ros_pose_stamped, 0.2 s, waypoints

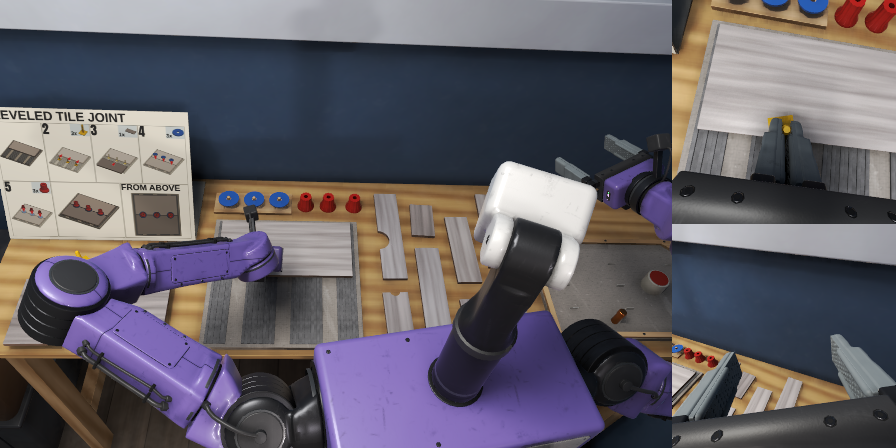R 416 -375 393, 94 16 -29, 22 -95 21, 94. L 493 208 79, 53 -10 -84, -20 -98 -1, 7. Base. Camera -183 236 1048, 60 -16 -78, -19 -98 6
right_pose: {position: {x: 0.4158, y: -0.3752, z: 0.3926}, orientation: {x: 0.789, y: 0.154, z: 0.595, w: 0.015}}
right_gripper: {position: 0.0940}
left_pose: {position: {x: 0.4929, y: 0.2083, z: 0.0790}, orientation: {x: 0.954, y: -0.098, z: 0.282, w: 0.025}}
left_gripper: {position: 0.0075}
base: {forward: 0.0000, left: 0.0000, turn_left: 0.000}

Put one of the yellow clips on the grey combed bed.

right_pose: {position: {x: 0.4159, y: -0.3751, z: 0.3926}, orientation: {x: 0.789, y: 0.154, z: 0.595, w: 0.015}}
left_pose: {position: {x: 0.4611, y: 0.1354, z: 0.0802}, orientation: {x: 0.944, y: -0.167, z: 0.279, w: 0.049}}
left_gripper: {position: 0.0000}
